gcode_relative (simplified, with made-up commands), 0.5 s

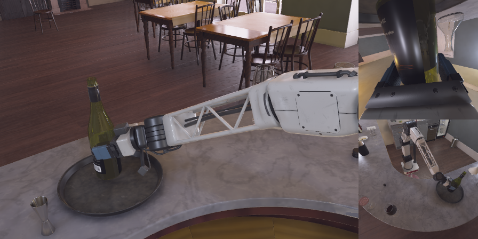R 943 292 1191, 65 71 -28, -73 68 0, 79. Camera 76 517 1709, 78 -43 -46, -51 -86 -6

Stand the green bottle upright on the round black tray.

G91 G1 X0.2 Y-0.1 Z-26.4 A0.0 B0.0 C0.0 S69.1
